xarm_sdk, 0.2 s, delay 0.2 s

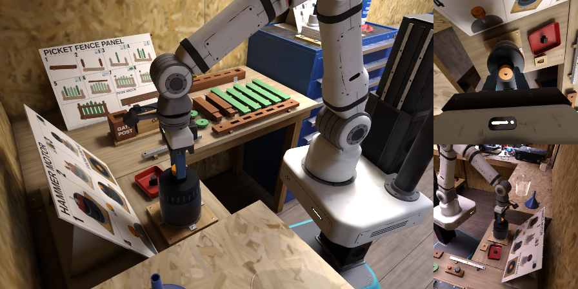R 532 13 170, 0 0 -100, 4 -100 0, 36. Camera 636 533 614, -29 -76 -58, -94 34 2
arm.set_servo_cartesian([531.8, 12.6, 169.7, -179.8, 0.0, 2.2])
arm.set_gripper_position(280)

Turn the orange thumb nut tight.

arm.set_servo_cartesian([532.0, 12.2, 170.4, -179.7, 0.0, 58.3])
